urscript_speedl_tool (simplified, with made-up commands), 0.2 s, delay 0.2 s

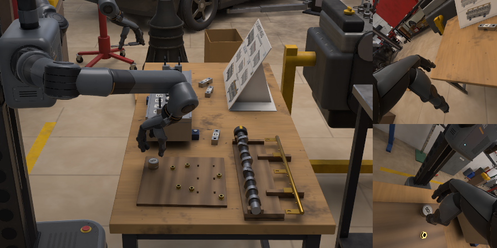R -104 787 1391, -1 100 0, -83 -1 55, 45, tips 17 16 124, 26 77 125, 6 77 125, -13 40 66. L -252 721 2252, -1 100 0, -77 0 -64, 96, tips 17 13 122, 29 -106 123, 6 -107 125, -18 -107 121. Base. Camera 865, 0 45 89, 100 0 0

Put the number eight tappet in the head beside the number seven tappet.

right: speedl(in_tool([-0.002, 0.003, 0.084, 0.00, 0.00, 0.00]), a=5)
right: rq_move(137)
right: set_thumb([0.000, 0.000, 0.000])
right: set_index([0.000, 0.000, 0.000])
right: set_middle([0.000, 0.000, 0.000])
right: set_ring([0.000, 0.000, 0.000])
left: speedl(in_tool([0.000, 0.000, 0.000, 0.00, 0.00, 0.00]), a=5)
left: rq_move(0)
left: set_thumb([0.000, 0.000, 0.000])
left: set_index([0.000, 0.000, 0.000])
left: set_middle([0.000, 0.000, 0.000])
left: set_ring([0.000, 0.000, 0.000])
set_base([0.000, 0.000, 0.00])
